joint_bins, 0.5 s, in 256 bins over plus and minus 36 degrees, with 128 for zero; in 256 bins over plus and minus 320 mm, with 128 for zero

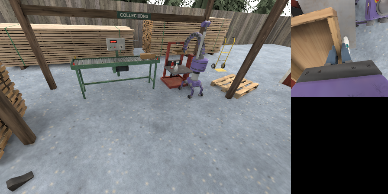R joints -15 9 -3 27 5 14 -76, 477 129 476, 3 -2 -100, -100 0 -3, 17. Torso joints 23. Base. Camera -2133 2153 1291, 75 -31 -58, -34 -94 6

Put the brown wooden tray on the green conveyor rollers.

102 121 119 120 143 146 154 0 128 128 128 128
